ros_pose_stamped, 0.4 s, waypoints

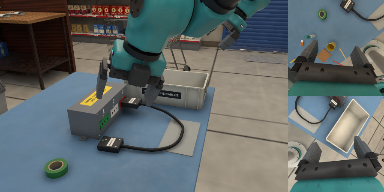R 653 -283 289, 56 35 -75, 78 -52 34, 94. L 659 251 276, 41 -1 -91, -66 -70 -29, 94. Camera 373 612 486, 50 -75 -43, -84 -55 -1
right_pose: {position: {x: 0.6530, y: -0.2834, z: 0.2891}, orientation: {x: -0.796, y: -0.490, z: -0.355, w: 0.003}}
right_gripper: {position: 0.0940}
left_pose: {position: {x: 0.6590, y: 0.2513, z: 0.2762}, orientation: {x: -0.900, y: 0.382, z: -0.196, w: 0.077}}
left_gripper: {position: 0.0940}

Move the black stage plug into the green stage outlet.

right_pose: {position: {x: 0.6999, y: -0.2415, z: 0.2594}, orientation: {x: -0.798, y: -0.395, z: -0.456, w: -0.015}}
left_pose: {position: {x: 0.6591, y: 0.2513, z: 0.2762}, orientation: {x: -0.900, y: 0.382, z: -0.196, w: 0.077}}
